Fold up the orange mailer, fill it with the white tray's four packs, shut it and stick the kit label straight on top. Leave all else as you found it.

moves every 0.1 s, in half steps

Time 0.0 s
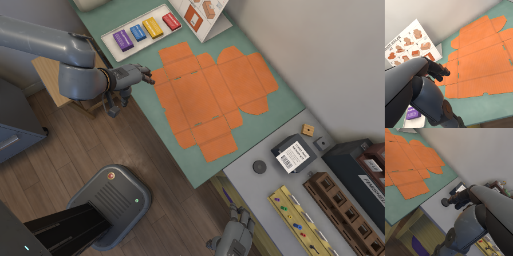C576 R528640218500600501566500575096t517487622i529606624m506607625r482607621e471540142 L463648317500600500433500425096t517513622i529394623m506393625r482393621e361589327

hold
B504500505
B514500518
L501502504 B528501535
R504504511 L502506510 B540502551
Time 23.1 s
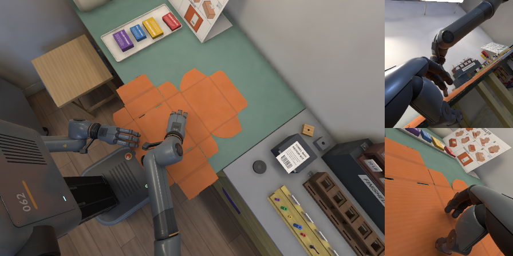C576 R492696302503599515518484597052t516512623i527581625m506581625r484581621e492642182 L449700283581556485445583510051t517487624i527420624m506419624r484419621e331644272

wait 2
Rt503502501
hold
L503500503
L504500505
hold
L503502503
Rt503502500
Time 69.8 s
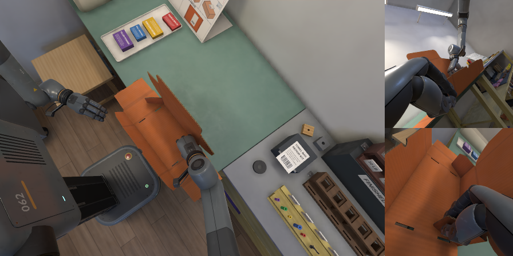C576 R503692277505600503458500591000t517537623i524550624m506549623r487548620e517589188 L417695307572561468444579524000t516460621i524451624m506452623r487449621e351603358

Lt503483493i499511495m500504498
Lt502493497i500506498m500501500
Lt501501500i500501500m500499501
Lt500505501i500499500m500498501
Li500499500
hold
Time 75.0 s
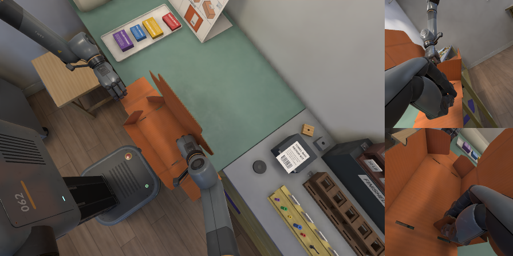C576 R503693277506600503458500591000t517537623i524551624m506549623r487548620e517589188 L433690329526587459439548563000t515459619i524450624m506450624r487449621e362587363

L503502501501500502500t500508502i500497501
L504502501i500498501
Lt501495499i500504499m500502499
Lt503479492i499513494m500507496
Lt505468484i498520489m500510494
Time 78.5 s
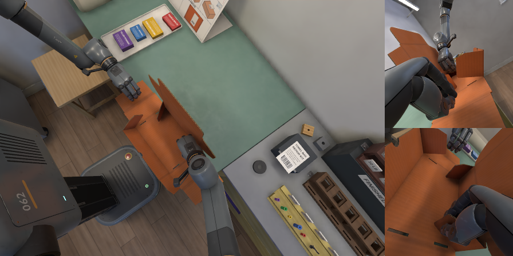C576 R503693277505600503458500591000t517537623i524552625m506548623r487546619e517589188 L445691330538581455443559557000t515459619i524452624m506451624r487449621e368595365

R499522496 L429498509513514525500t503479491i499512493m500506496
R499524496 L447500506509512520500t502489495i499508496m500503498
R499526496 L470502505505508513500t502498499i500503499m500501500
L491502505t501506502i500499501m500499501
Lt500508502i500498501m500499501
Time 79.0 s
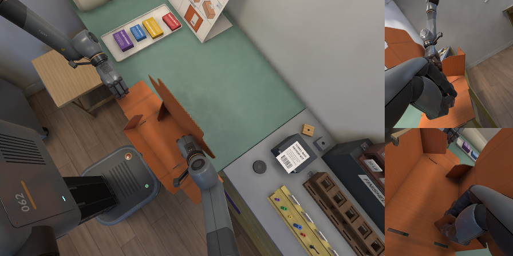C576 R503693277505600503458500591000t517537623i524552625m506547622r487546619e517589188 L434690331524588458441547565000t515461620i524450624m506450624r487449621e364588364

L504502501500500500500
hold
Lt502489496i499507497m500503498
R497524497496502501500t503528488i499482492m500496498 Lt504476491i499514493m500507496
R495520498496506501500t503526489i499483492m500497498r500501501 Lt504473488i499516492m500508495
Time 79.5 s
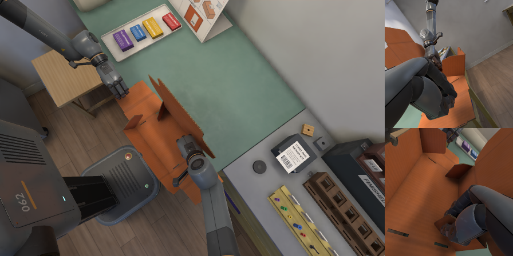C576 R503693277506600502460500592000t517536623i524552625m506548623r487546619e517589188 L435691331525588459441547565000t515458619i524452623m506451624r487449621e364588364

R493516498499510503500t503524490i499484493 Lt503481492i499512494m500506497
R489510498499516503500t503523491i499485494m500497499 Lt503490496i499508497m500504498
R489506498499518503500t502522492i499486494m500498499 L501500502t502498499i500503499m500501499
R491502499499514503500t502521492 Lt501506501i500499500m500499500
R495502498499508503500m500497498 Lt500508502i500498501m500498501
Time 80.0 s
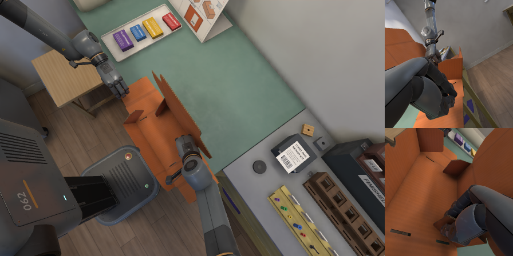C576 R501692277505600501471500596000t517536623i524551625m506550623r487548620e517585190 L435691331525588458441547565000t516461620i524450624m506450624r487449621e363588364

R497504499500504500500i499487494 Li500498501
Rt502520492m500495497 Lt500503501
Lt502488496i499508496m500504498
Lt504476491i499515493m500508496
Rt503520493i499488495r500498499 Lt504473488i499516491m500509495
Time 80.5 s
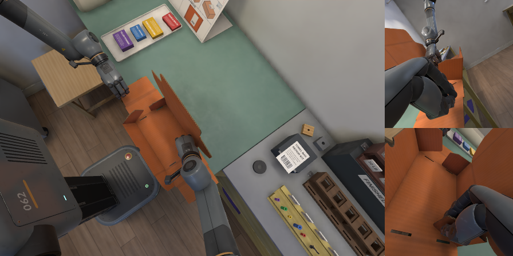C576 R501692277505600501473500596000t517536623i524551625m506550623r487548620e517584191 L435691331525588458441547565000t516458620i524451624m506451623r487449621e363588364

Lt503481492i499512494m500505497
Lt502493497i500504498m500503498
Lt506491496i500501500m500502499
Lt525482492i503471505m500486506r499492503
Lt539471483i506437496m500446508r497466505
Lt540463471i508421477m500411490r494437496
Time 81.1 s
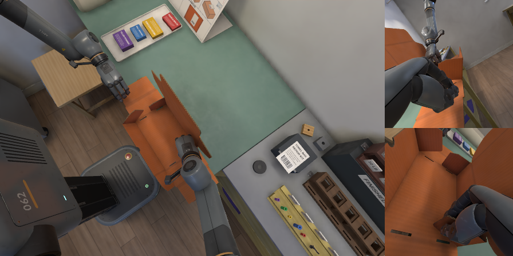C576 R501692277505600501472500596000t517537623i524551625m506550623r487548620e517584191 L435691331525588458441547565000t540443614i526421629m506432631r486437625e363588364

Lt521461464i507439471m500417474r493423477
Lt504468470i504468477m500452473r494442472
Lt494479482m500483485r497470479
Li501495495m500494494
Lt496496498i500497496m500496495r500497496
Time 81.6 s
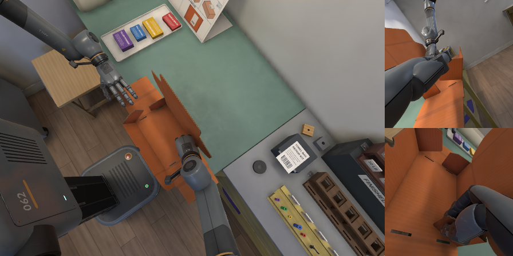C576 R501692277505600501472500596000t517537623i524551625m506550623r487548620e517584191 L435691331525588458441547565028t559399574i533359599m506351607r478358599e363588364

Rt504527488i499484493m500492496 L507500491t497498500i500497496m500496496r500498498
R499506498t504528487i499483492 L518500479500502500500m500497496
R499512498t504529487i499482492m500491496r500497499 L532502459500504500500t500499500i500497497m500498498
R499516498 L550502437500504500500t501499500e536516510
R499518498 L560506431500504500500
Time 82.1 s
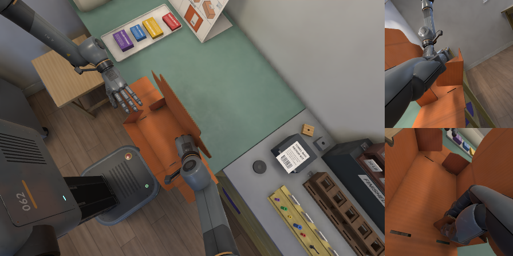C576 R501692278506600502473500596000t517537623i524551625m506549623r487547620e517585191 L441691322524588458442548566029t558397574i533357597m506346601r478355597e368590365

R501522496 L564510436500504500500t499499500i500499498m500499499
R501522496t504530486i498482491m500493496 L561516457500504500500t499500500i500500499m500499498
L560520483500502500500i500501500
L556522501499500503500
L551520507496500506500t501500500m500499498
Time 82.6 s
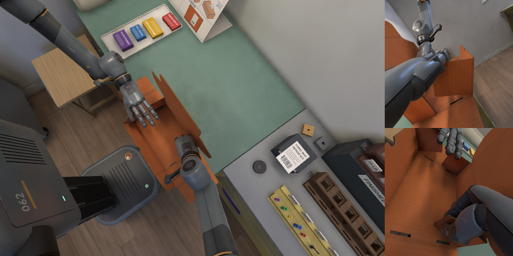C576 R501693278506600502473500596000t517537623i524551625m506549623r487547620e517585191 L457695312522587457444547568028t557397574i533358596m506348603r478355597e381598366

L543522508496500506500t503501500m500499498
L533526503495498508500t502500500
L519528500495498508500t499500500
L508530499496498508500t500500501
L499528498498500505500
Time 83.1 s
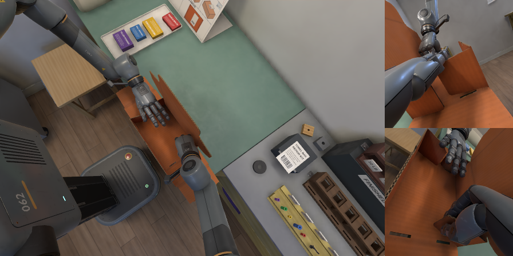C576 R501693278506600502473500596000t517537623i524551625m506549623r487548620e517585191 L465700312515586452439547564026t555396574i533358596m506350605r478355597e391603365

L497522499499500503500
L496524499t503501500
L496524501
hold
Lt503501500
Lr500500499
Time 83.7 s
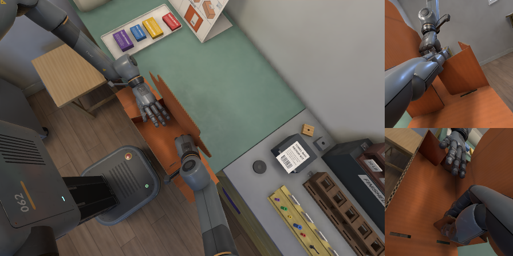C576 R501693278506600502472500596000t517537623i524551625m506549623r487548620e517585191 L465700312516586451440548564026t558396574i533358596m506350605r478355597e391604365

L496526499t503502501
L496528499500500506500t504502501
L494530500t503502501
hold
L496530499499502504500t503502501
Lt502501501
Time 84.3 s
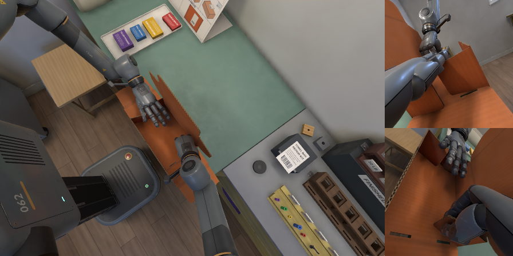C576 R501693278506600502472500596000t517537623i524551625m506549623r487548620e517585191 L465700312516585451439548563027t558397574i533358596m506350605r478356596e391604364

hold
R503522497 L496530501
R506522498 L499530503t504502500r500500501
R510522503 L502530506t503502500
R515522505 L508530510r500501502
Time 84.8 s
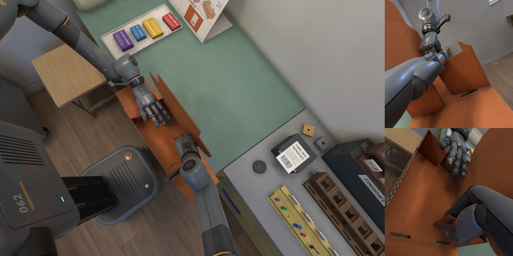C576 R501693278506600502472500596000t517537623i524551625m506549623r487547620e517585191 L466700312516585451440548564027t557397574i533358596m506350605r478355597e392604364

R519522506 L509530512t503501501r500501501
R520522508 L509530512r500501501
L506530511
R511522502 Lt504502501
Lr500500499
hold
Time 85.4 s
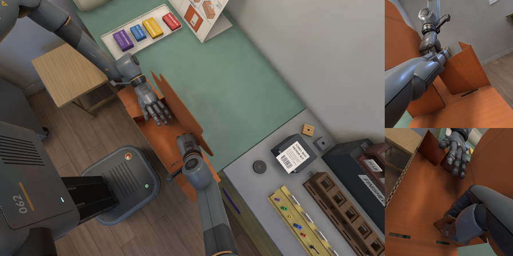C576 R502693279506600502472500596000t517537623i524551625m506549623r487547620e517586192 L467700313516586451440548564027t559397574i533358596m506350605r478357598e393605364

hold
R509514501t505535482i498478489m500491496r500497499
R509500501t505534483 Lr500499500
R510496503t502518494i499489496m500496498r500498499 Lr500499500
Rt500499500i500500499m500500499r500499499 Lt500500501r500501501
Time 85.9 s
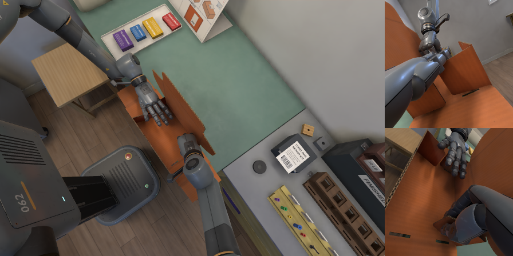C576 R503692279505600501472500596000t517537623i524551625m506550624r487548621e517585192 L468700313516586451440548564028t561398574i533358596m506350605r478355596e393604364

Ri500501500m500501499r500500499 Lr500501501
Rt500499499i500502499m500501499r500501499
Rt500499500i500502500m500502500r500501499 Lt500500501
Rt500498500i500504500m500503500r500503500 Lt498500500
Rt500492500i501512501m500511501r499511500
